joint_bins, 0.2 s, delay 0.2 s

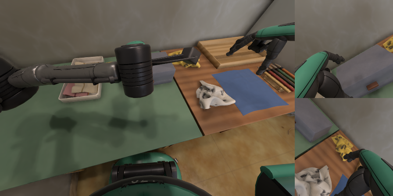R joints 109 100 -80 119 98 -67 -1, 457 -379 202, 1 0 -100, 93 36 1, 96, tips 15 -12 123, 24 106 124, 7 106 126, -10 40 66, -21 39 59. L joints 90 25 -77 132 22 -112 95, 468 -10 185, 40 -7 -91, -91 -16 -38, 96, tips 15 12 123, 24 -104 125, 6 -107 125, -10 -40 67, -21 -39 59. Torso joints 159. Base. Head -4 44. Camera 180 -6 425, 53 -5 -84, -7 -100 2

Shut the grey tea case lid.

128 128 128 128 128 128 128 255 128 128 128 128 128 128 128 128 128 128 128 128 128 128 128 128 128 128 128 128 128 128 255 128 128 128 128 128 128 128 128 128 128 128 128 128 128 128 128 128 128 128 128 128
